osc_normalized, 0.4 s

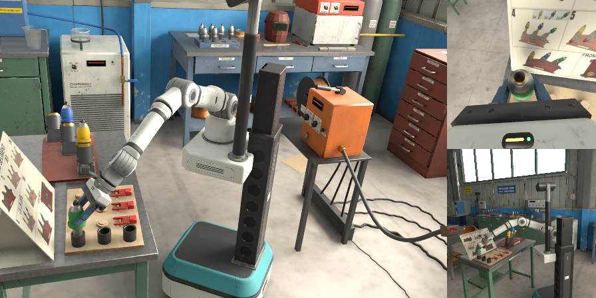R 244 827 119, 45 53 -72, 77 -64 1, 48. Base. Camera -521 1813 999, 26 -85 -45, -94 -33 8

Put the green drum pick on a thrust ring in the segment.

[0.008, -0.018, 0.356, 0.020, 0.001, -0.003, 0.40, 0.000, 0.000, 0.000]
